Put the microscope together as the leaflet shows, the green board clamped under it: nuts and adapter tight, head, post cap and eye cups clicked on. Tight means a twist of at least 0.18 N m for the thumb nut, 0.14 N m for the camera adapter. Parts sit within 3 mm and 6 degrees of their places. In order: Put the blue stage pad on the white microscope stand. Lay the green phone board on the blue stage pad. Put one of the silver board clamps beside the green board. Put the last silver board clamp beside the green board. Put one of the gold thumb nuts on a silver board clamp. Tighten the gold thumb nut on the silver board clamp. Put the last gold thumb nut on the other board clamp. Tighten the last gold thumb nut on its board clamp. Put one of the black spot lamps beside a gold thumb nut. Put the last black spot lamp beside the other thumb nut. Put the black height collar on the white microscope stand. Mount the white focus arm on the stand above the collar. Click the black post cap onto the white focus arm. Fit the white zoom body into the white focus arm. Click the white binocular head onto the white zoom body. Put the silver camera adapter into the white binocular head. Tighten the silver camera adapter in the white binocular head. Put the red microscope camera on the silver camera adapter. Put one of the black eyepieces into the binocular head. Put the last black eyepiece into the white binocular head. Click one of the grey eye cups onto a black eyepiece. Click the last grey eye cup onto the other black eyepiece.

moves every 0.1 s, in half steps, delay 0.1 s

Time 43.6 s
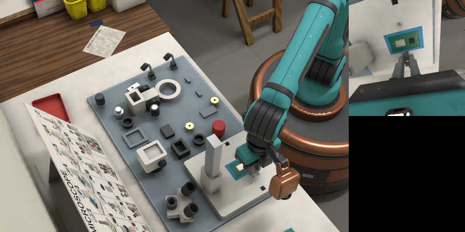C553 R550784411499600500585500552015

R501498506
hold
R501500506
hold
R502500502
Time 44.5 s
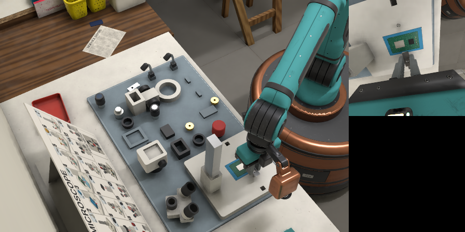C553 R551785412499600500585500552015

R502502502
hold
hold
hold
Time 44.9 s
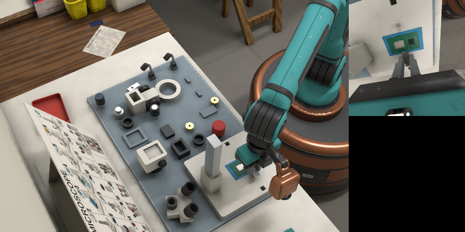C553 R551786412499600500585501552015

R500500502
R500504502
R500510502
R500512502
R500512502
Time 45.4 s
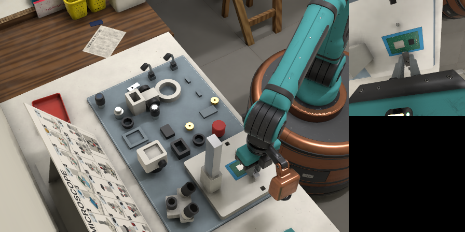C553 R551787412499600500585500552015

R500512502
R500510502
R502508502
R502504502
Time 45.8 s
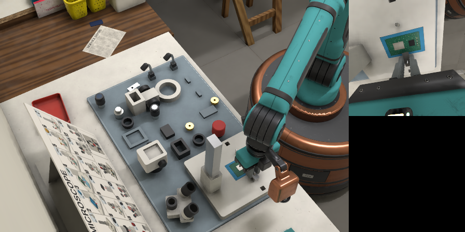C553 R551790412500600500585500552015

R502502502
hold
hold
hold
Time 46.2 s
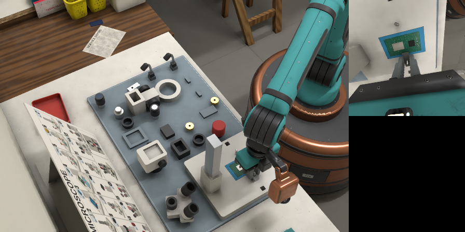C553 R551791412499600500585501552015

R500496502500500500514
R500496502500500500511
hold
hold
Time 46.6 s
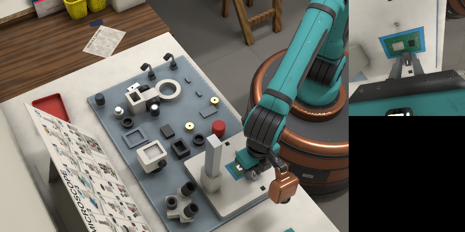C553 R551791411499600500585500552026

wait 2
R502484502
R502468502
R500448502
R497438504
R486436520
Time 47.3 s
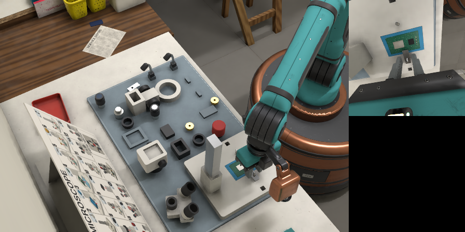C553 R551787411499600500585501552026

R475440538498502500500
R459458562500504500500
R450474579500506500500
R443486592500506500500
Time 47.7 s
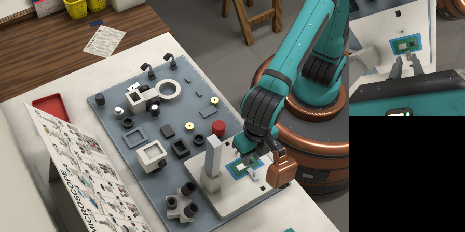C553 R547777416499600499586501551026

R442492596500506500500
R442494596500506500500
R443496594500506502500
R445498594500508502500
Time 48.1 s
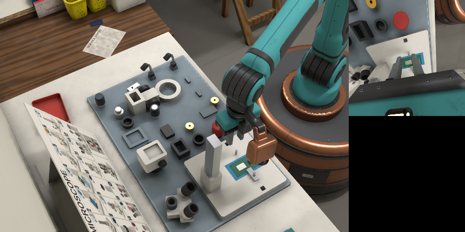C553 R537775432500600499588501548026

R445494592500510502500
R439492590502514500500
R430492586502520500500
R425492576500530500500
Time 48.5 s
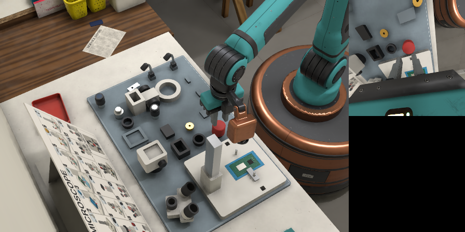C553 R527775448499600499590501543026

R426492566500538502500
R427490560500542502500
R428488556500544502500
R430488553498544502500
